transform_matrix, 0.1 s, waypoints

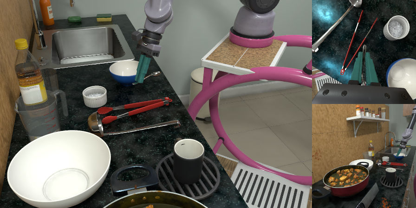R 499 345 109, 13 36 -92, 95 -30 2, 7. Camera -32 1160 640, 41 -73 -55, -87 -49 0
matrix: 0.269 0.954 0.132 0.499 0.884 -0.299 0.359 0.345 0.382 0.021 -0.924 0.109; gripper: 0.007

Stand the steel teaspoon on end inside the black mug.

matrix: 0.288 0.930 0.230 0.479 0.822 -0.363 0.438 0.368 0.491 0.063 -0.869 0.150; gripper: 0.000
